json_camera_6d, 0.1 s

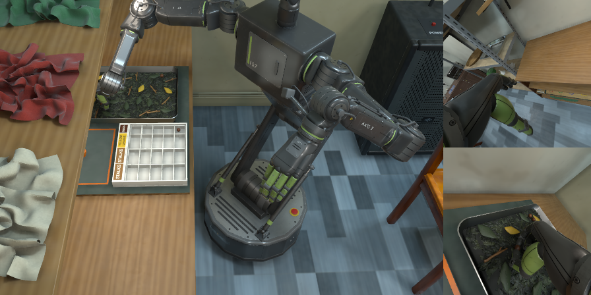R -460 -164 1681, -6 63 78, -55 -67 50, 3, tips 18 33 106, 18 58 108, 7 43 69, -10 41 61, -21 40 55. L 142 75 1050, -4 64 77, 72 -51 47, 96, tips 15 12 123, 21 -106 124, 4 -106 125, -13 -107 122, -28 -104 102. Base. Camera 1231, 5 -64 -77
{"right": {"position": [-0.460, -0.164, 1.681], "rotation": [-0.833, 0.396, -0.387, -0.550, -0.670, 0.498], "gripper": 0.003, "thumb": [0.018, 0.033, 0.106], "index": [0.018, 0.058, 0.108], "middle": [0.007, 0.043, 0.069], "ring": [-0.010, 0.041, 0.061], "little": [-0.021, 0.040, 0.055]}, "left": {"position": [0.142, 0.075, 1.050], "rotation": [-0.688, -0.576, 0.441, 0.724, -0.508, 0.466], "gripper": 0.096, "thumb": [0.015, 0.012, 0.123], "index": [0.021, -0.106, 0.124], "middle": [0.004, -0.106, 0.125], "ring": [-0.013, -0.107, 0.122], "little": [-0.028, -0.104, 0.102]}, "base": [0.000, 0.000, 0.000]}

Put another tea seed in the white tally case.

{"right": {"position": [-0.446, -0.169, 1.665], "rotation": [-0.797, 0.436, -0.417, -0.600, -0.644, 0.474], "gripper": 0.000, "thumb": [0.018, 0.034, 0.106], "index": [0.019, 0.055, 0.107], "middle": [0.007, 0.043, 0.069], "ring": [-0.010, 0.041, 0.061], "little": [-0.021, 0.040, 0.055]}, "left": {"position": [0.142, 0.075, 1.050], "rotation": [-0.688, -0.576, 0.442, 0.724, -0.508, 0.467], "gripper": 0.096, "thumb": [0.015, 0.012, 0.123], "index": [0.021, -0.106, 0.124], "middle": [0.004, -0.106, 0.125], "ring": [-0.013, -0.107, 0.122], "little": [-0.028, -0.104, 0.102]}, "base": [0.000, 0.000, 0.000]}
